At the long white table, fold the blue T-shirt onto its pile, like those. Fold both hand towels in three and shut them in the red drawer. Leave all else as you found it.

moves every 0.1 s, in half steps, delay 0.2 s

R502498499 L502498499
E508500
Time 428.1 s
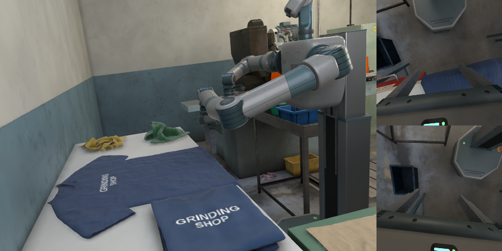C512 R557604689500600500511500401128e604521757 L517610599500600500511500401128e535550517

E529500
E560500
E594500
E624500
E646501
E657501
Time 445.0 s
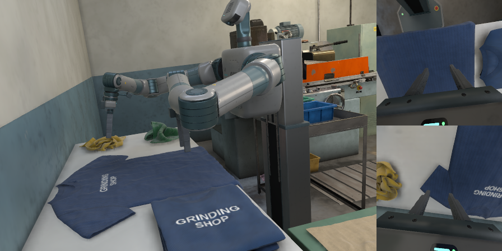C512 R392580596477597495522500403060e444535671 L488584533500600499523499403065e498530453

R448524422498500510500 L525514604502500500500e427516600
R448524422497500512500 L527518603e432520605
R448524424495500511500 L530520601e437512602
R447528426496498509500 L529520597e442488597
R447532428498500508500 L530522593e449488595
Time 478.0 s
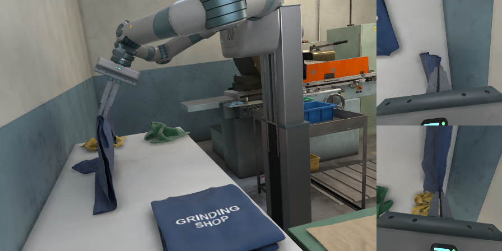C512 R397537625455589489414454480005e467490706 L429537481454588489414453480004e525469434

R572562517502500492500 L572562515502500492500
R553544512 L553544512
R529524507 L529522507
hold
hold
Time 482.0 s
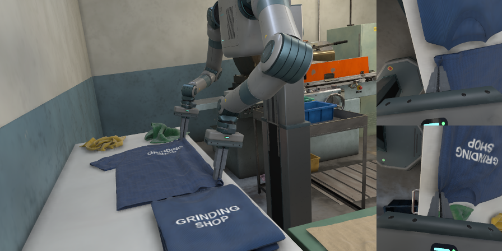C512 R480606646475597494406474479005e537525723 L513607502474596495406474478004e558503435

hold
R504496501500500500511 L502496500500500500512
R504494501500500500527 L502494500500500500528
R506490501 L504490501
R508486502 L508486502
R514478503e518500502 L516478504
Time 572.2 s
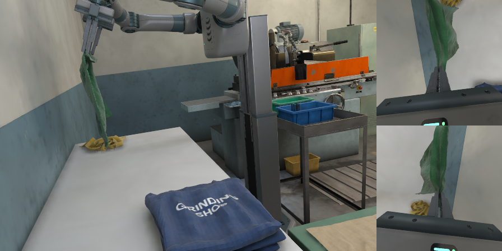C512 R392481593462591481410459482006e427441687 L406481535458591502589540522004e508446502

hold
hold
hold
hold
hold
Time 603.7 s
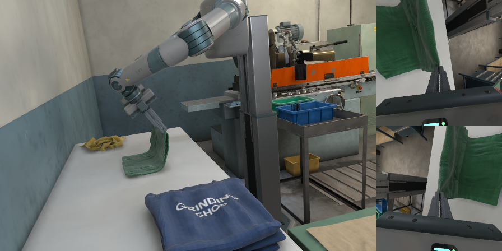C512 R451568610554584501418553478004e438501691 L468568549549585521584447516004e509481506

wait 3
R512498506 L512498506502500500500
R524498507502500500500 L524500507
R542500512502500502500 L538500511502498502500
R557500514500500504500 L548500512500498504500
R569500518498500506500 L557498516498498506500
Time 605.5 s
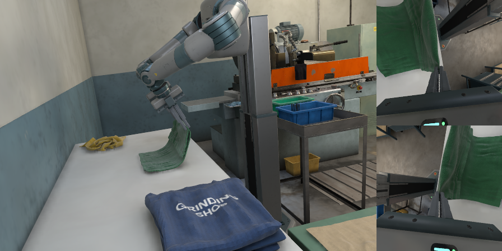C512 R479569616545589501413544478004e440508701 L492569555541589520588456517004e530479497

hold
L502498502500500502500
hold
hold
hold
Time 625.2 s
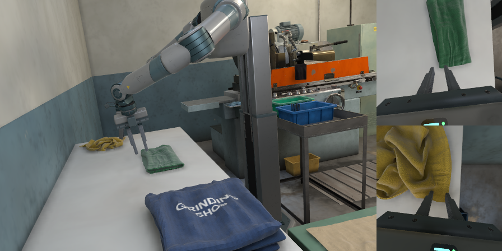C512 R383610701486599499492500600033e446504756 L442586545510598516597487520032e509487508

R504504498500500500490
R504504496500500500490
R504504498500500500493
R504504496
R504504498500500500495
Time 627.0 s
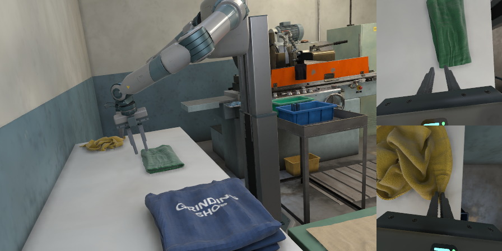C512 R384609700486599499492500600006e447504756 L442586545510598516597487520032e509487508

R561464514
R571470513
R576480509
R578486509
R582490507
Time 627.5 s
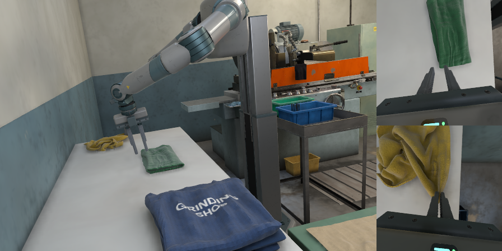C512 R395604702486599499492500600006e451501767 L442586545510598516597487520032e509487508

R584490507
R586492507
R588492507e523496533
R588496507
R586496505
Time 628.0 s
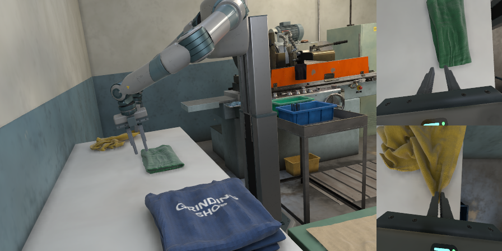C512 R410602703486599499492500600006e456501773 L442586545510598516597487520032e509487508

R586498503
R586498503498502500500
R584498501
R584498499500504500500
R584498495500504498500
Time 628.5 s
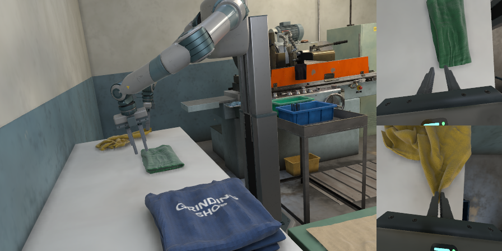C512 R429601704486599499492500600006e463502781 L442586545510598516597487520032e509487508

R584498493500506498500e516514503
R586500491e516516501
R584500489500504500500e516518499
R582500489500504500500e518524495
R576498487500504500500e516524495
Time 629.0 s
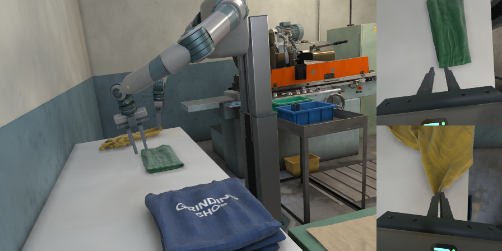C512 R446601703486599499496500600006e467505782 L442586545510598516597487520032e509487508

R564498490500504500500
R550498492
R530498495
R516500497
hold
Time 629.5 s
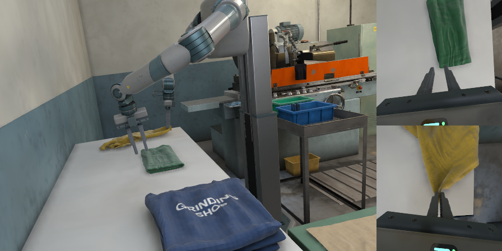C512 R459601701486599499498500600006e470509782 L442586545510598516597487520032e509487508

hold
R502498500
hold
hold
hold
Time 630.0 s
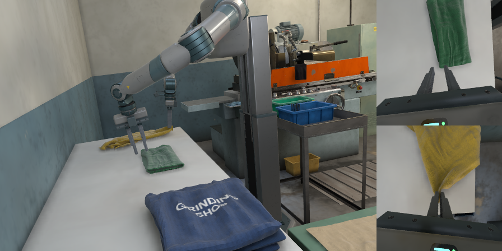C512 R460601701486599500498500600006e471509782 L442586545510598516597487520032e509487508

R508500492500506500500
R513502482500510498500
R523502469500518498500
R531502459500522496500
R536504451500528496500
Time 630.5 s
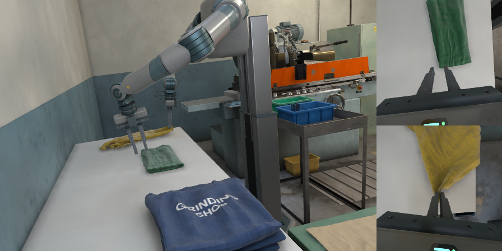C512 R461601699486599500501500600006e470511781 L442586545510598516597487520032e509487508

R538504443500530496495e496550442
R540504441500532496500e498552438
R540504439500532496500e500552436
R540504439500532496500e506552438
R538502439500532496500e508552436
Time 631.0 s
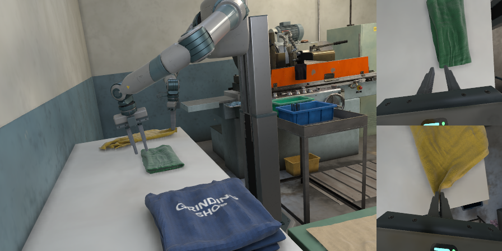C512 R468602688489599502521500598004e470522769 L442586545510598516597487520032e509487508

R538502439498530496500e512550436
R538502439498530498500e512548436
R536502439498528498500
R536502439498528498500
R536502437498528498500
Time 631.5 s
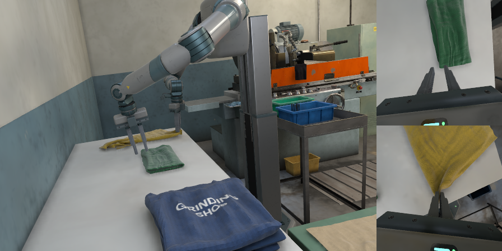C512 R475603676493600503540500592004e472530758 L442586545510598516597487520032e509487508

R536502437498528498500
R536502437500528498500e507530430
R534502437500528498500e495520428
R532500439498526498500e494516432
R528500445498524498500
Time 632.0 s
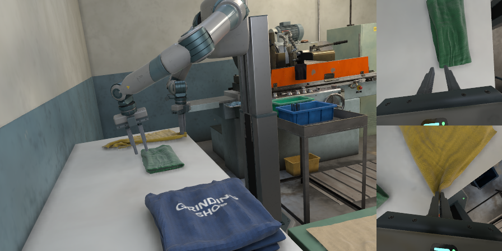C512 R483604662495600504559500581004e476540742 L442586545510598516597487520032e509487508

R524500453498520498500
R521500465498516500500
R513500480498510500500
hold
hold
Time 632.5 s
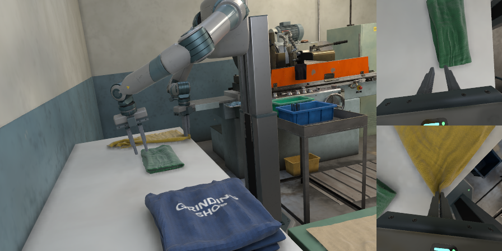C512 R488604651496600504570500571004e478544732 L442586545510598516597487520032e509487508

hold
hold
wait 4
R500502502500500500512
R500502500500500500524
R502500498
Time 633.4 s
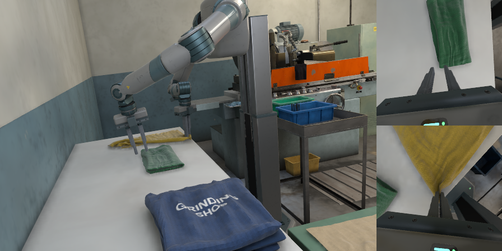C512 R488604651496600503571500570004e478544732 L442586545510598516597487520032e509487508

R502492496500500500504
R504480494
R504468494
R504456496
R504450498e471486485
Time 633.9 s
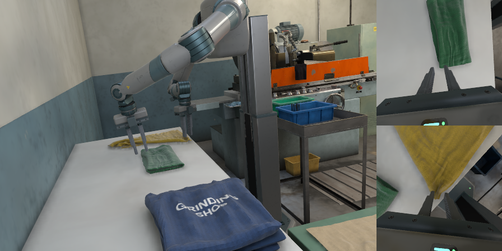C512 R488602649497600504571500570032e478544730 L442586545510598516597487520032e509487508

R502460502e472484487
hold
hold
hold
hold
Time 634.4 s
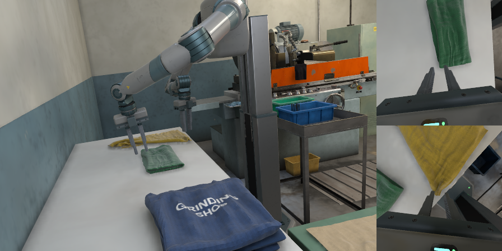C512 R489596649496600504571500570032e474542728 L442586545510598516597487520032e509487508

R500494506500494500500 L504494508498500502500
R496488508500488502500 L505492514
R493480514500480502500e460472505 L507490524498500504500
R489474518500472502500e440458506 L509486530498498504500
R483470523500466502500e432448508 L513484538498498504500
R483468527502462502500e432444510 L513484542498498504500
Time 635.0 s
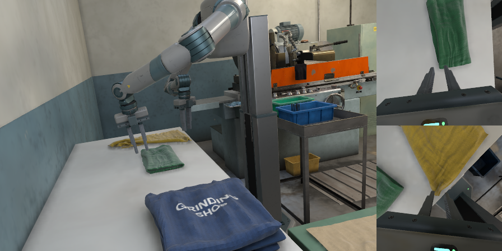C512 R488594650495600504566500575032e469539729 L442585547509598515597488520032e509486507

R481468529502462502500e438444514 L516484543498500504500
R481468529502460502500e434438512 L516484543498500506500
R481470529500460502500e432432512 L516484543498500506500
R481470531500460502503e439434518 L516484543498500506503
R481472531502460502500 L516484543498500504500
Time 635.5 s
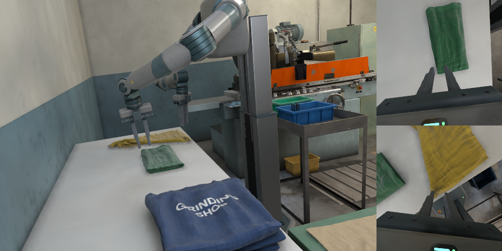C512 R484588655493600503543501590032e456527732 L445583555505599513597492521032e511486506

R481474531502460502500 L516486543498498504500
R479478533502460502500 L516486543498498504500
R479480533500462502500 L516488545498498506500
R479484533500462502500 L516488545498500506500
R479486535500460502500 L516488545496500506500
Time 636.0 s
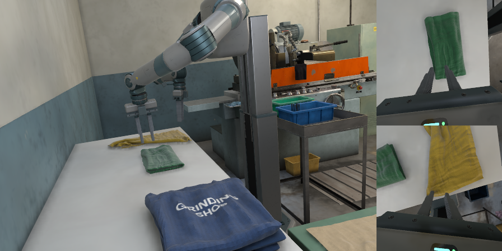C512 R479582661491600501516500599035e448517737 L447580563502599512597496522035e511486506

R479490535502460502500 L516488543
R477490535500460502500e479448541 L516490543498500504500
R477492537500460500500 L516492543
R475492537500460500500 L518492543
R475494541500460500500 L518492543
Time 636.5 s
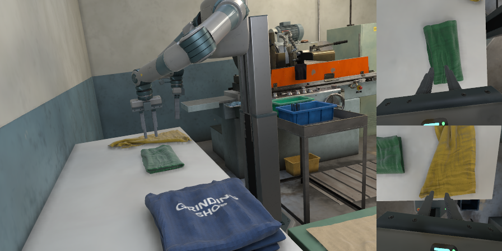C512 R475580668489599499488500599035e444508745 L450578572498599510598500522035e509487508

R477494541500460500500 L520492543
R476492543500460500500 L520492545e480506513
R478492543500460500500 L520492545e480506513
R476494543500462500500 L520492543e481506515
R476494543500462500500 L520492543e483512517
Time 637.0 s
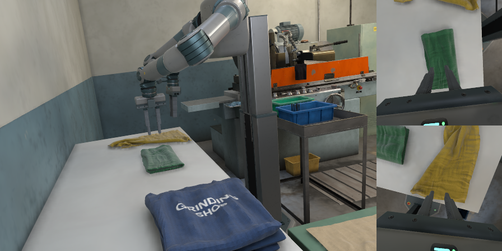C512 R469579676490599496460500592035e443498757 L454577581498599510598500522035e507489510

R476496543500462500500 L522494543e481512519
R475496541500460500503 L520496545500500500503e481512517
R477496541500460500500 L520496543
R477496539500460500500 L518496543
R479498539500460500500e508450544 L518496543
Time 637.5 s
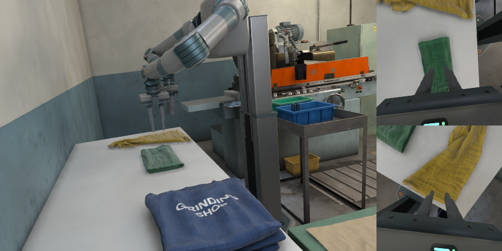C512 R465578684492599494439500579038e444490765 L457576589498599510598500522038e504491512

R479498537500460500500 L516496543
R479498537500460500500 L516496545
R479498535500460500500 L514498546e483530529
R479498535500460500500 L514498546e495548530
R481498535500460500500 L512500544e503564536
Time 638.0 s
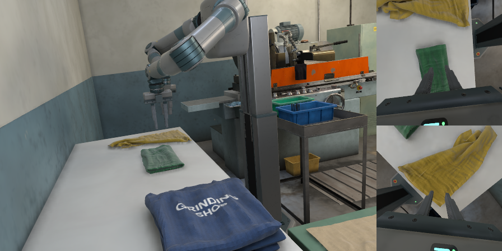C512 R459578692494599491417500556038e447479776 L460575598498599510597500522038e499495518

R481498535500460500500 L512500544e509570538
R481498535500460500500 L512502544e510570542
R481498533500460500500 L512502544e508566544
R483498533500460500500 L510502546e506562548
R483498531500462502500e513478522 L508502546e504558548
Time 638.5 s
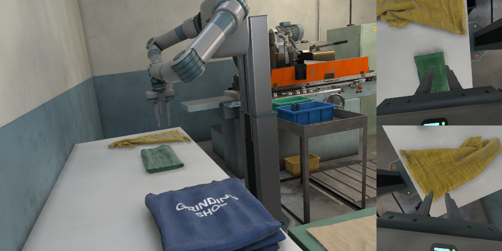C512 R455578699497599490405500530038e450471782 L462576608498599510598500522038e501508525

R483498531500462502500e519488523 L508504546e504556550
R483498531500460502500e519490523 L510506546e502554550
R483498531500460500500e515488519 L510506546e502550550
R485498529500462500500e515492517 L508504544e500544548
R487498524500466500500e517498517 L505504540e500538546
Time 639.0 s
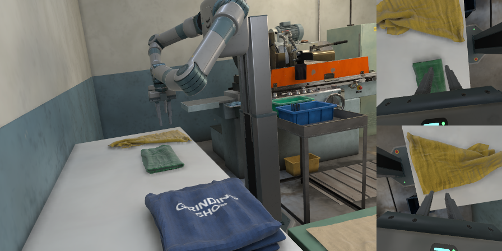C512 R451578705499599489400500505038e453468786 L464577616498599510598500522038e501518533

R489498520502470500500e514500513 L505504532e499530538
R493498516502476500500e508498508 L505504526e499522530
hold
L502500506
R502498500
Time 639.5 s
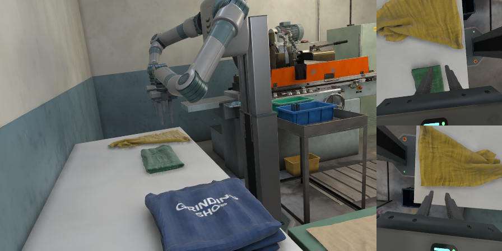C512 R448578711502599490402500480038e456467790 L465578625498599510598500522038e501526543

hold
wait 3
R504498496 L504498496
hold
hold
hold
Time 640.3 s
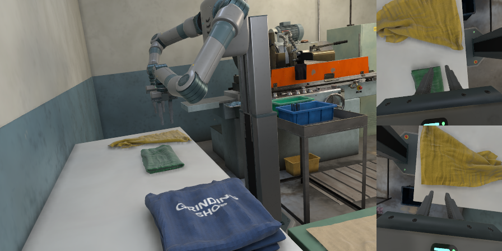C512 R448578711503599490402500478038e456467790 L465578625498599510598500522038e502526543

hold
R512504498 L510502508e506514512
R522510495 L521508519e515528525
R536520493 L535516535e527546541
R544528490 L544524546500500502500e534554551
R548536490 L550532552e540558557
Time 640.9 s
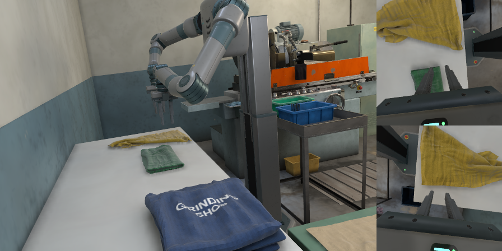C512 R450579711503599490402500479038e456468789 L466579627498599510598500522038e504530545

R550544490500498502500 L552538554e542556557
R546548492 L552544552e542550553
R544550492 L548550548e542544547
R538552493 L544554542
R532554493 L541558539e547538540
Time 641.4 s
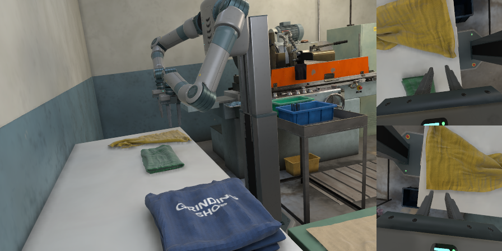C512 R459588709502599490403500478038e456476787 L476586637497599510598500522038e512541556

R526556495 L537560533e560542542
R522554495 L533560527e570544544
R516546497 L525554521e568540542
R512536498 L519544515e559532536
R506522498 L510528508e541520525
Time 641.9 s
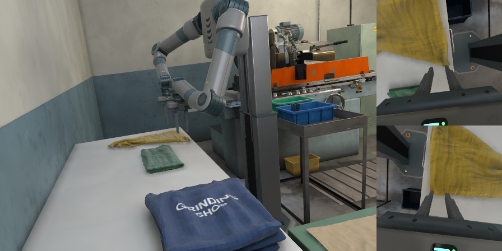C512 R464599708502599490403500478038e456484784 L483598645498599510598500522038e524549565

R504510498
hold
hold
hold
R502504500 L504504500
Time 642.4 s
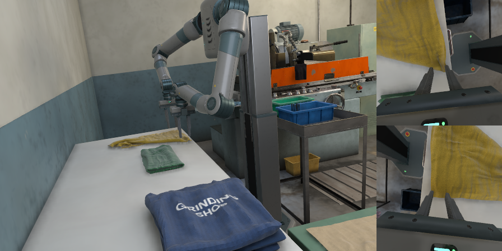C512 R465603708502599490403500478038e456486783 L485603646497599510598500522038e530552568

R502516500 L504516502
R502528500 L504528504
R500534498 L504536504
R502530498 L504532504
R502520498 L502522502
R502512498 L502512500
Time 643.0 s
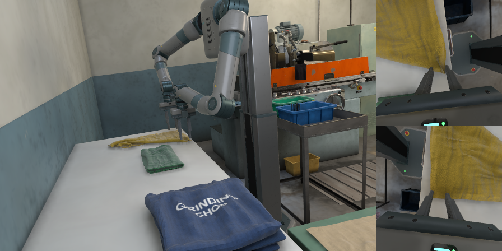C512 R465608708502599490403500478038e456490781 L485608647497599510598500522038e531552569

R502506498500500500497 L502506498500500500497
R502506500
L502504498
hold
R502502500
